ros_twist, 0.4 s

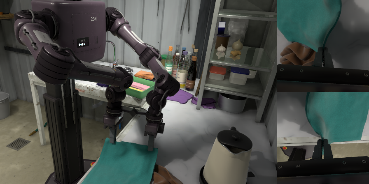R 370 -100 96, 6 -15 -99, 34 -93 16, 4. L 526 -40 96, 6 -15 -99, -35 92 -16, 3. Camera 873 -669 676, -51 75 -42, 82 58 5

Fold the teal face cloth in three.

right_twist: {linear: {x: 0.011, y: 0.057, z: 0.071}, angular: {x: -0.04, y: -0.01, z: 0.43}}
right_gripper: {position: 0.000}
left_twist: {linear: {x: -0.005, y: 0.125, z: 0.072}, angular: {x: -0.02, y: -0.01, z: 0.41}}
left_gripper: {position: 0.000}
